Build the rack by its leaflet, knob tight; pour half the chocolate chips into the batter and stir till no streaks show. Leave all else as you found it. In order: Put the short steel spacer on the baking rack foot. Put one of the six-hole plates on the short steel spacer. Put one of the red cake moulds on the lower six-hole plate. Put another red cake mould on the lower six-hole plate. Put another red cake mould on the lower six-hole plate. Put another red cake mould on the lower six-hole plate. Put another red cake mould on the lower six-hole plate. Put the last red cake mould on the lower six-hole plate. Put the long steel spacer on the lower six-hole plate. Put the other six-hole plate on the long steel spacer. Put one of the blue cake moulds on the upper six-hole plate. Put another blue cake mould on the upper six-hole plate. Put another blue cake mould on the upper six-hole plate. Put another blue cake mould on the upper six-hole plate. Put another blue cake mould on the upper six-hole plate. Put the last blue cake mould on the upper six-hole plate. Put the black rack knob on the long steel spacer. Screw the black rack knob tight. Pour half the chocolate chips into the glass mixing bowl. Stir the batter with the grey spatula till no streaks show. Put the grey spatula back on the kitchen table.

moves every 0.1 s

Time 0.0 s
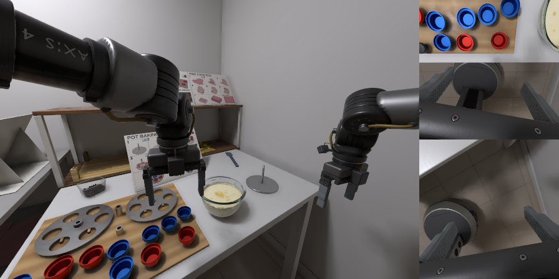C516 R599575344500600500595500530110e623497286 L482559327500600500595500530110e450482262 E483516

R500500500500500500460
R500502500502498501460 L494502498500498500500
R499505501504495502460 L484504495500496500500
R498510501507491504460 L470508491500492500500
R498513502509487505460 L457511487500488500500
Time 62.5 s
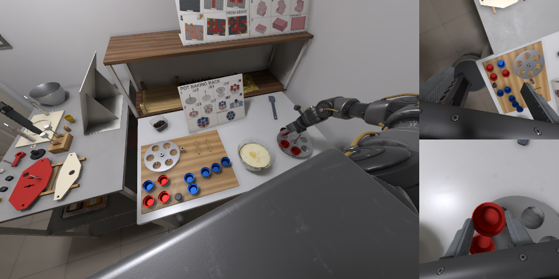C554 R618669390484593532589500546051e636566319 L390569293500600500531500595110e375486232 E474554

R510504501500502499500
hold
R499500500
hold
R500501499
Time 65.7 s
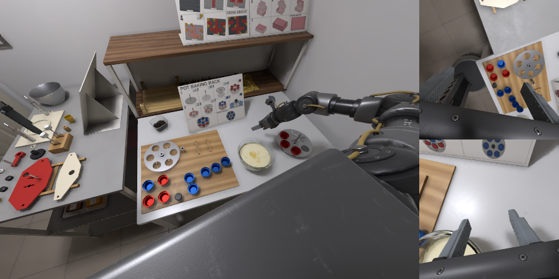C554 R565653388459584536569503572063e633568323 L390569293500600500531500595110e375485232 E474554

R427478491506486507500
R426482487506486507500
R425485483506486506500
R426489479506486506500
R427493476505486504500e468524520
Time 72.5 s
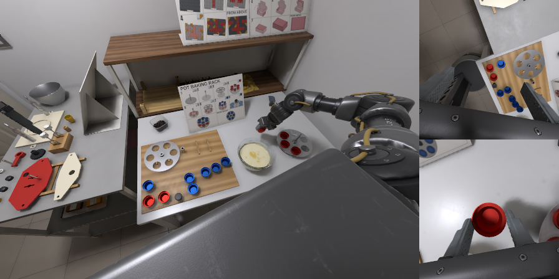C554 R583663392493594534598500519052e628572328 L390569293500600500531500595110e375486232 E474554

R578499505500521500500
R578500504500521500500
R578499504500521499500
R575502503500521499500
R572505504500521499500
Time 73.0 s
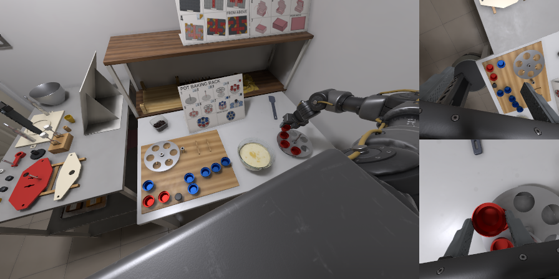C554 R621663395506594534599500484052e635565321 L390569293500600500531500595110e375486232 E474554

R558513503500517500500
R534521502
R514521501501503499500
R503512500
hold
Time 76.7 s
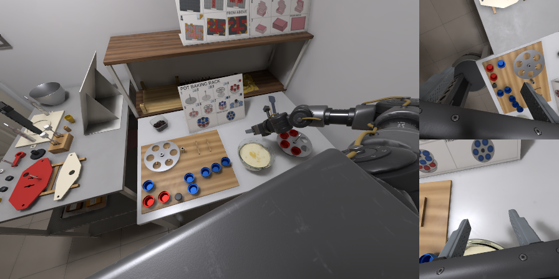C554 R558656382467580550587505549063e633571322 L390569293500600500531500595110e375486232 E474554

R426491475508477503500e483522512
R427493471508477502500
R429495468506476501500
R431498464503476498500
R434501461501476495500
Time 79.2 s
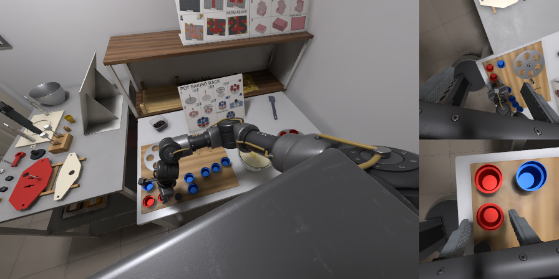C554 R447672296468594484456500590063e523604335 L390569293500600500531500595110e375486232 E474554

R500517500
R500523500
R500520501e503507496
R500512500e502503498
R500505500e502501500
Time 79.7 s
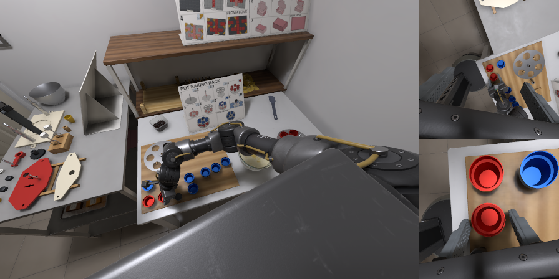C554 R447680297469594484456500590063e524607333 L390569293500600500531500595110e375486232 E474554

Re501500500
hold
hold
R500499500500500500477
hold
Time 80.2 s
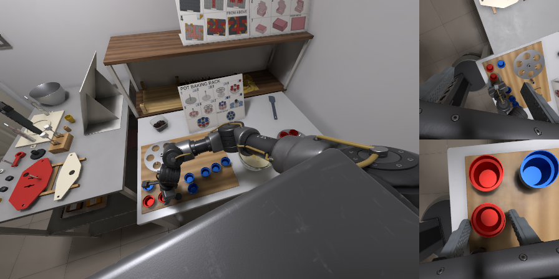C554 R447681297468594484456500590056e524607333 L390569293500600500531500595110e375486232 E474554

hold
hold
R500494500
R500482500
R509470507500504501500
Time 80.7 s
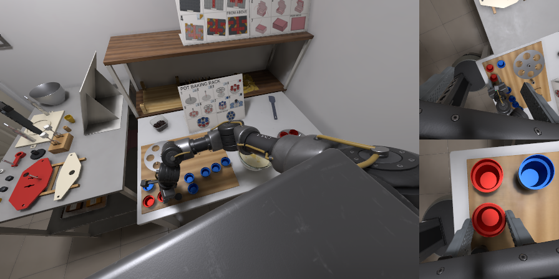C554 R447676297468593484456500590053e524606334 L390569293500600500531500595110e375486232 E474554

R525465519500510500500
R542467532500516500500e539482530
R552471540500519500500e549473535
R558475544499521500500e557471533
R559477545499522499500e558466529
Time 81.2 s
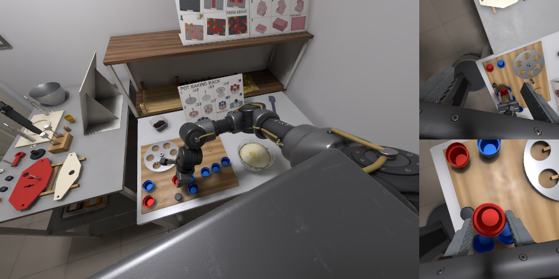C554 R468662313464593494483500599053e542596347 L390569293500600500531500595110e375485232 E474554

R559477545499523499500e561466524
R558477545500523499500e562467518
R559478544500523499500e565473510
R561478545500523500500e567474502
R562480542500523500500e568474497
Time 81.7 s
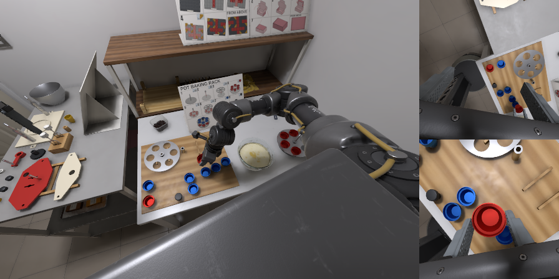C554 R497651335465593507522500598053e573582355 L391569293500600500531500595110e375486232 E474554

R564482541500523500500
R565485538500523499500
R567488536500524499500
R569492533500525500500
R571496529500525500500
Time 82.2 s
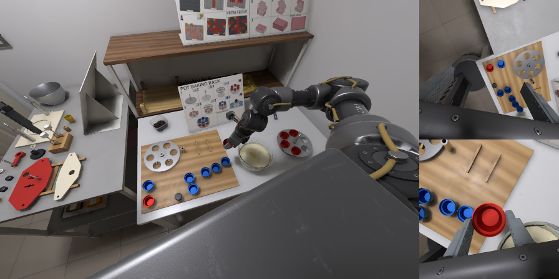C554 R529645353471594520558501581053e606570347 L390569293500600500531500595110e376486232 E474554

R573499527500525500500
R574502524500524500500
R575506520500524500500
R576509516500524500500
R575512513500524499500
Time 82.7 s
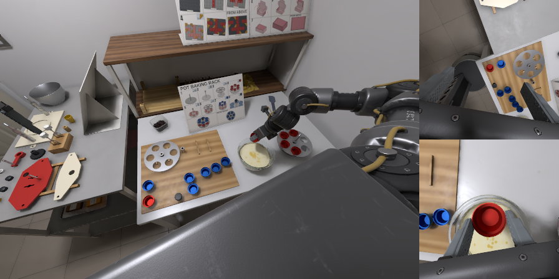C554 R565647363481594530586501551053e631561327 L390569293500600500531500595110e375486232 E474554

R574515510500524499500
R575519507500524500500
R575521504501523500500
R574522502501522500500
R574522501500522500500
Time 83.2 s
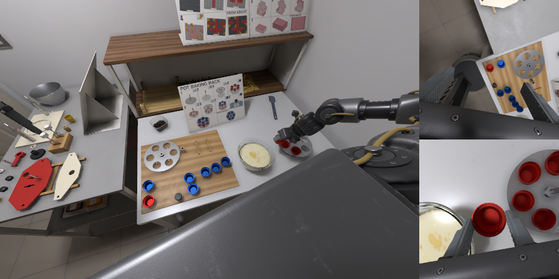C554 R601657366494594535599501515053e642552312 L390569293500600500531500595110e375486232 E474554

R575523501500523500500
R573522501500522499500
R573523500500522499500
R571522501500522500500
R561520500500519500500
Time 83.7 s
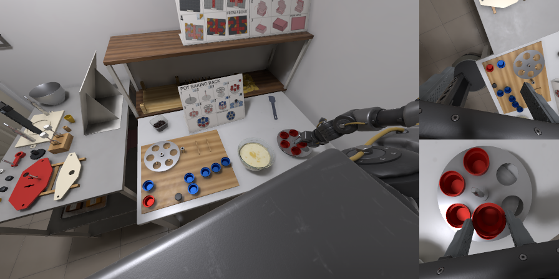C554 R636668367507594534597501478053e644550309 L390569293500600500531500595110e375486232 E474554

R544517500500513499500
R524512500500507499500
R509506500
R501502500
R499500499
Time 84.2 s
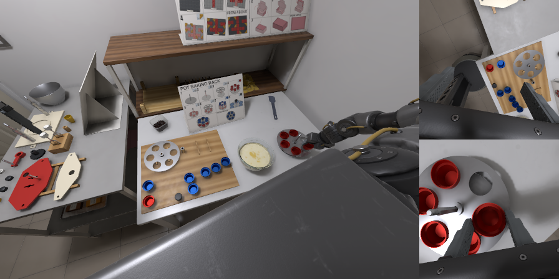C554 R645672367511594533595500469053e643553311 L390569293500600500531500595110e375486232 E474554

hold
R500501500
R500507500
R500514500
R500518500501501500500
R500517501
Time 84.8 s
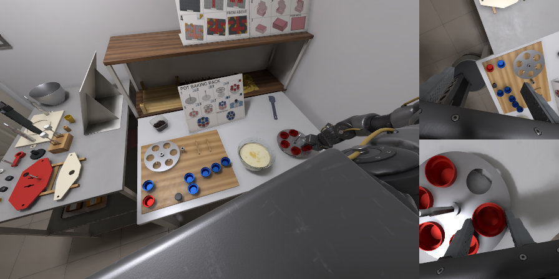C554 R645676367511594533595500469053e642557312 L390569293500600500531500595110e375486232 E474554

R499510500
R500504500
hold
hold
hold
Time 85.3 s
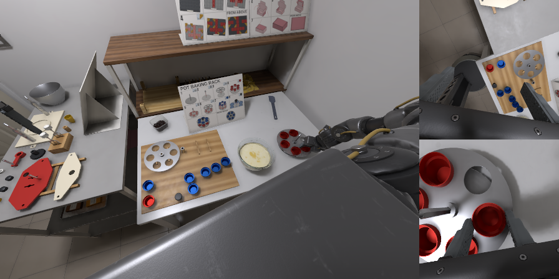C554 R645679367511594534595500468053e641559313 L390569293500600500531500595110e375486232 E474554

R500500500500500500511
hold
hold
hold
R499493499
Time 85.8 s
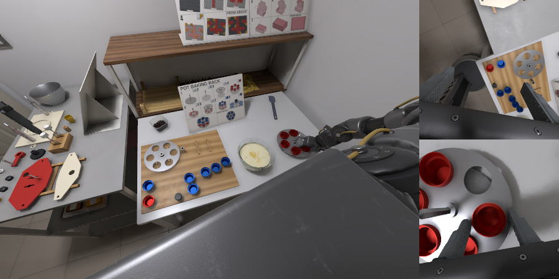C554 R645679367511594534595500468064e641559313 L390569293500600500531500595110e375486232 E474554

R497482499500499500500
R482473500501495500500
R458472500504488501500
R437475500506483502500
R428477500507480502500
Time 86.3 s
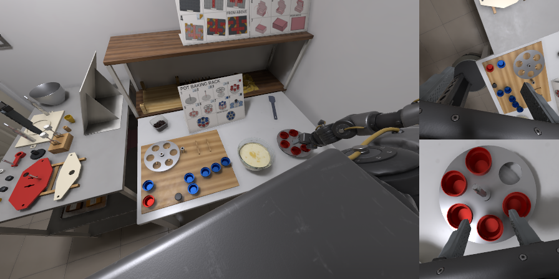C554 R628667367504592540599503484064e644551310 L390569293500600500531500595110e375486233 E474554

R425477500507479502500
R424477499507479502500
R425477499507480503500
R424476499508479503500
R424477498508479503500
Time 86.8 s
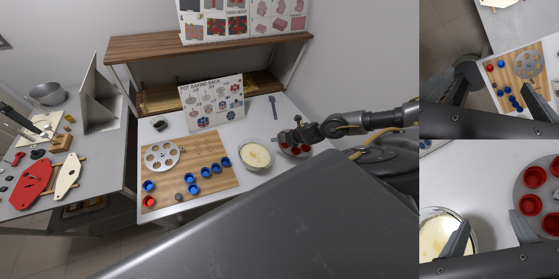C554 R591656366485586549598506520064e643551310 L390569293500600500531500595110e375486232 E474554

R425478497507479502500
R425479496507479502500
R425481494507479502500
R422483490508479503500e483522524
R423486487508479503500
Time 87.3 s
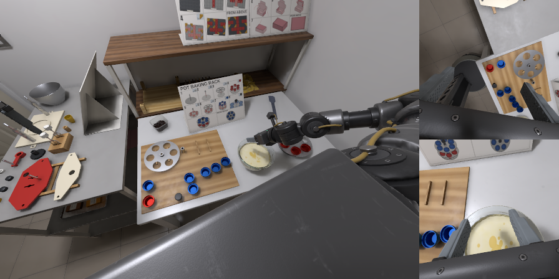C554 R555647362464579550585504553064e638560318 L390569293500600500531500595110e375486232 E474554

R424488485508478503500
R425492481507478502500
R425495477506478501500
R425499474503477498500e452529539
R427503471501477494500e439523547
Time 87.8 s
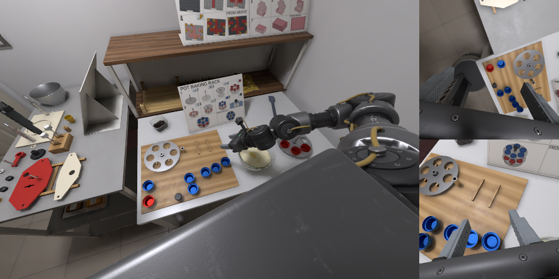C554 R518644352447574541559499580064e622575333 L390569293500600500531500595110e375486233 E474554

R430505469499478492500e428516550
R431509465499478492500e419514545
R434512464499478492500
R435514461499478492500
R438516459498479492500
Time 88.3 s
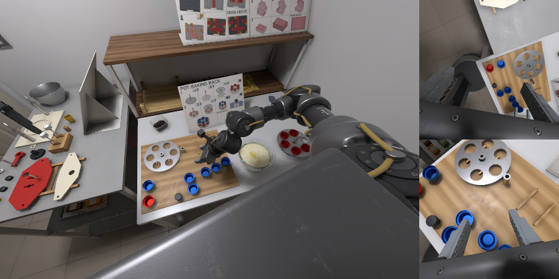C554 R486649335446582520526494596064e583582352 L390569293500600500531500595110e376485232 E474554

R440519457498479492500
R442521456499479492500e414508502
R442521456499479492500
R442521456499480492500
R442521456499480492500
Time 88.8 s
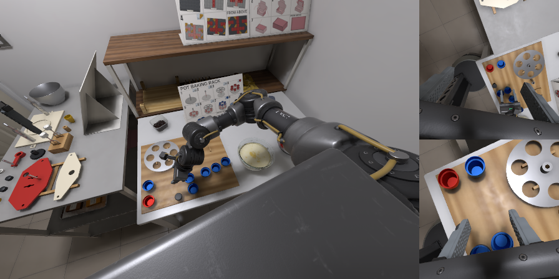C554 R458660313454589500490495599064e542586352 L391569293500600500531500595110e376485232 E474554

R443521456499480493500e424504474
R444520457499480493500
R445520458499480493500
R454519465499483494500
R469518476499489496500
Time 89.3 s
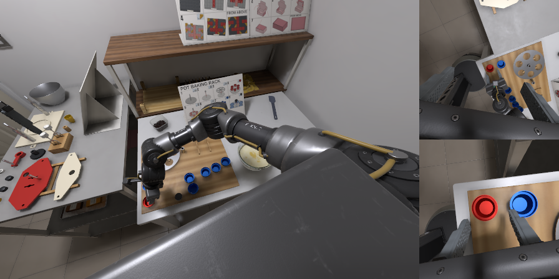C554 R432670294467593486459499591064e508588336 L391569293500600500531500595110e376486233 E474554

R484514488500494498500
R494507496
hold
R501500500
hold
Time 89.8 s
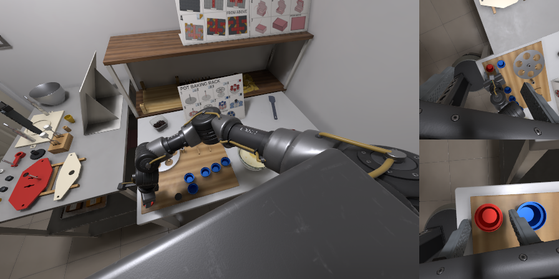C554 R429673292468594485456500590064e503589331 L390569293500600500531500595110e375486232 E474554

hold
hold
R500508500
R501515499
R501520498
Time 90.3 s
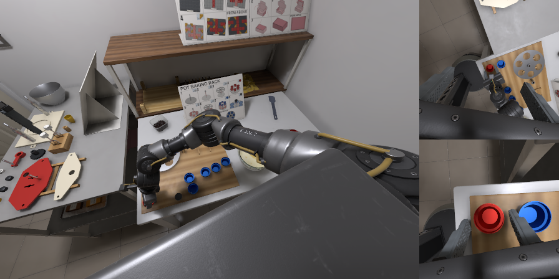C554 R430676292468594485456500590064e503591330 L390569293500600500531500595110e375486232 E474554

R500518499
R500512499
R500505500
hold
hold
hold
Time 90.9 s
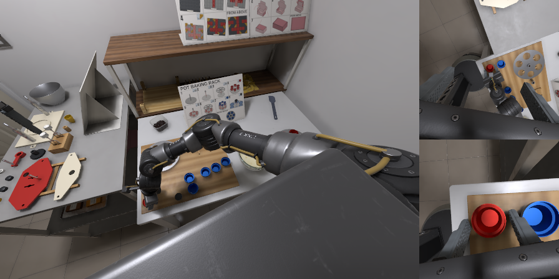C554 R430681291468594485456500590064e503594329 L390569293500600500531500595110e375486232 E474554

R500500500500500500477
hold
hold
hold
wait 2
R501493500
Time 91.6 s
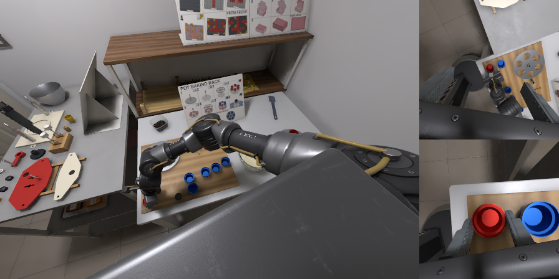C554 R430681291468594485456500590053e503594329 L391569293500600500531500595110e376486232 E474554

R501482500
R500465501e498478512
R500448501e496468516
R508438505500501500500e501462522
R520438511500503499500
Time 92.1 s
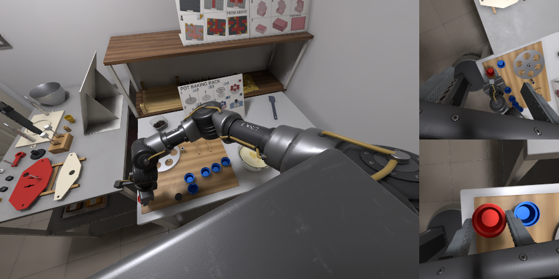C554 R431662292468593485457499590053e503584335 L391569293500600500531500595110e376486232 E474554

R535449521499508499500
R549466529499515500500
R559483535499519500500
R563494537500520500500e558495530
R565499538500519499500
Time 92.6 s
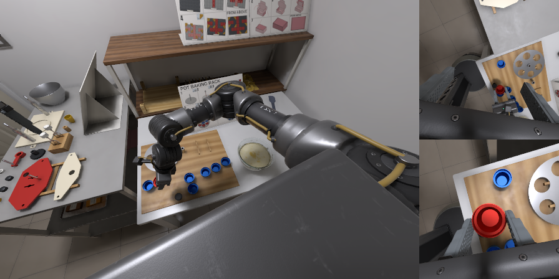C554 R453647305465593493479500598053e523576350 L390569293500600500531500595110e375486232 E474554

R565501537500519499500
R565501537499519499500
R565501537500519500500
R565500537500518500500
R566500536500518500500
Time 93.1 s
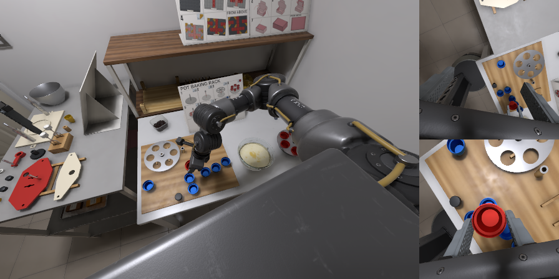C554 R484647324464593504510500599053e557575358 L390569293500600500531500595110e376486232 E474554

R565500535500518499500e576489497
R565501534500519499500
R566500533500519499500
R566500532500519500500
R567500531500518500500
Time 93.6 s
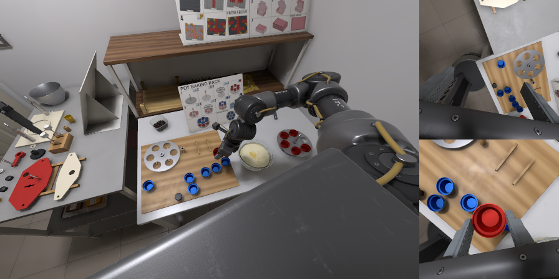C554 R516647341468594514540500591053e595570352 L391569293500600500531500595110e376486232 E474554

R568501530500518500500
R569500529500519500500
R569500527500519500500
R570500526500519500500
R569500526501518500500
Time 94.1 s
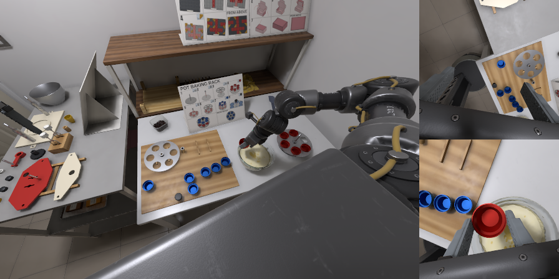C554 R549647355474594523567501575053e626562333 L390569293500600500531500595110e375486232 E474554

R570500525501518500500
R571500523500519500500
R571500522500519500500
R571500521500519500500
R571500520500518500500
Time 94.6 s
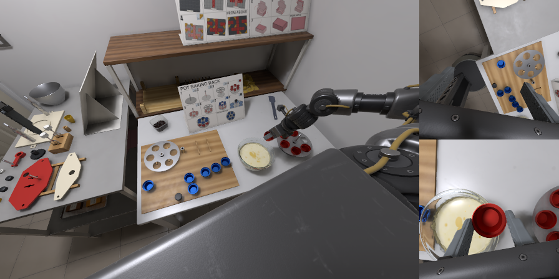C554 R583647366482594530586501551053e641553315 L390569293500600500531500595110e375486232 E474554

R572499519500518500500
R573499519501519499500e511491479 Le500500500
R572500519501519499500
R571500519500519500500
R572501518500518500500
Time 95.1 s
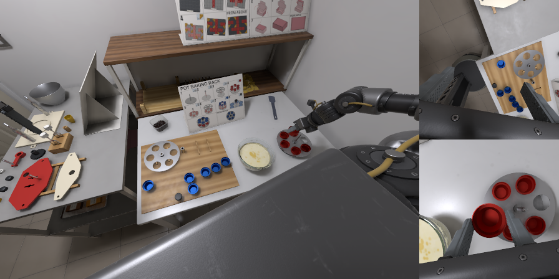C554 R618647376492594534598500522053e646548305 L390569293500600500531500595110e375486232 E474554

R570506518500519500500
R566518516500520499500
R555534514500517499500
R538549510
R520552506
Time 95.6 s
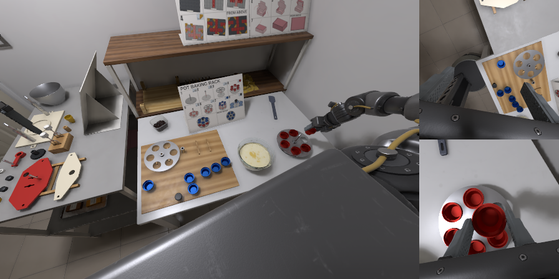C554 R647659383501594535600501494053e643553312 L390569293500600500531500595110e375486232 E474554

R507544502
R501528499
R498513498
hold
hold
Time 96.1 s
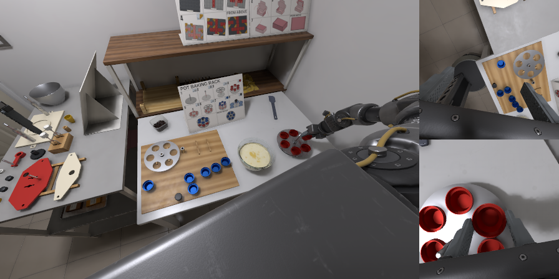C554 R649671384502594535600500494053e639560317 L390569293500600500531500595110e375486232 E474554

hold
R500508500
R500516500
R499521500
R499519500
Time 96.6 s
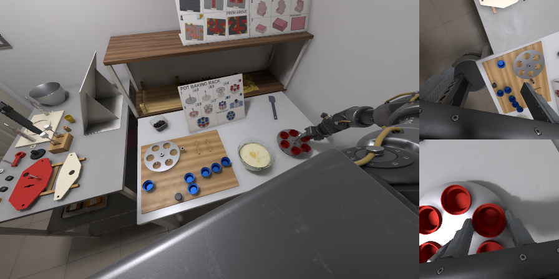C554 R649676384502594535600500495053e637563319 L390569293500600500531500595110e375486232 E474554

R499512500
hold
hold
hold
R500500500500500500510
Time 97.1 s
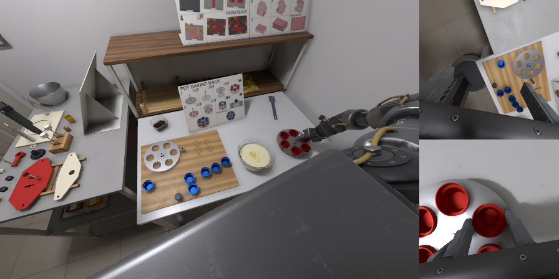C554 R649679384502594535600500494053e636565320 L390569293500600500531500595110e375486232 E474554

R500500500
hold
hold
R500493500
R500481500
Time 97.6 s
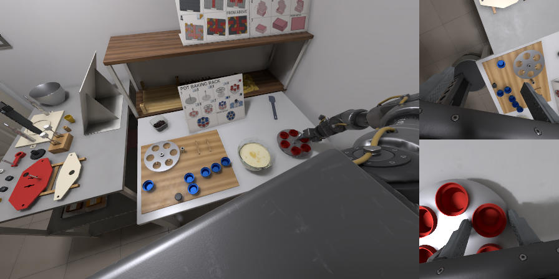C554 R649679384502594535600500494063e636565320 L390569293500600500531500595110e375486232 E474554

R498463500
R495446499
R484439498499497500500
R466442497498490499500
R447458495497482499500
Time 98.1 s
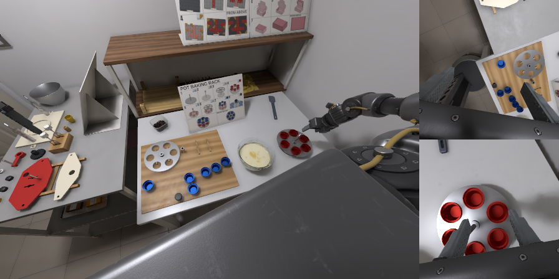C554 R643656383501594535600499499063e643551311 L390569293500600500531500595110e375486233 E474554

R433476495496476498500
R426492494496474498500
R422499494496473498500
R422500492495474499500
R423500492495474499500
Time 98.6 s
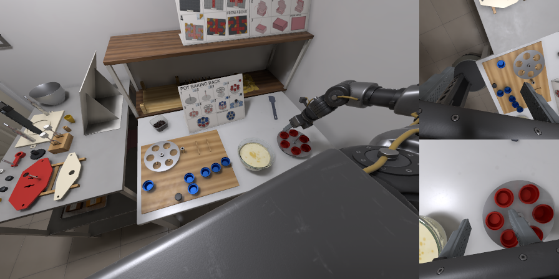C554 R609649380491596527592497540063e641552314 L390569293500600500531500595110e375486232 E474554

R423500491496475498500e479513533
R423500492496474498500e473513537
R424500493496475498500e468512540
R424501492495474498500e462514542
R425500492496475498500e457514542
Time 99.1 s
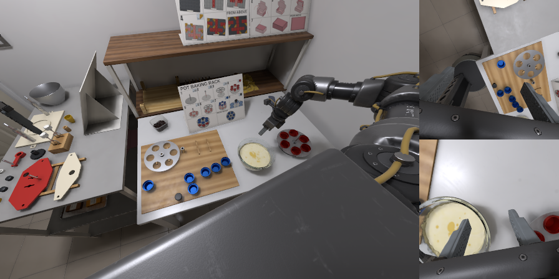C554 R572649376485598515567498574063e628559332 L390569293500600500531500595110e375486232 E474554

R424499492497474498500e451513542
R426500492498475497500e446509541
R426500492499475496500
R425500493499475496500
R426500492500475496500
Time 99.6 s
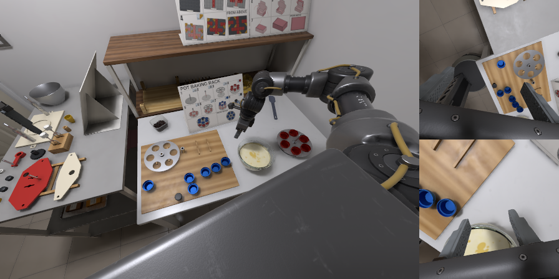C554 R536649372486599506530498595063e600564351 L390569293500600500531500595110e375486232 E474554

R426500492500475496500e423495529
R427500493500475495500e421492523
R426499494500475496500e418489517
R426500492500475496500e415487510
R427499493501475496500
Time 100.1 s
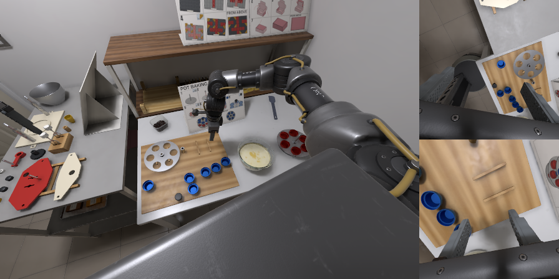C554 R500650368492600501488498599063e562560361 L391569293500600500531500595110e376486232 E474554

R427499494501474496500
R429507493500474496500
R432518493500473495500
R445535495501479496500
R462550497501488498500
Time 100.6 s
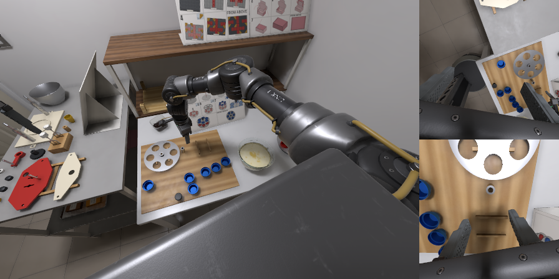C554 R467655365500600499447501585063e521562353 L391569293500600500531500595110e376485232 E474554

R481555499
R494547499
R500530501
R502514501
hold
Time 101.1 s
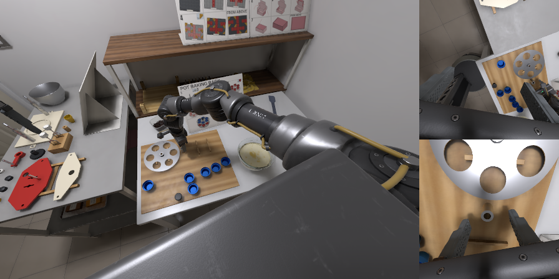C554 R461674364500600500445501583063e510575344 L390569293500600500531500595110e375485232 E474554

hold
hold
hold
hold
R501500500
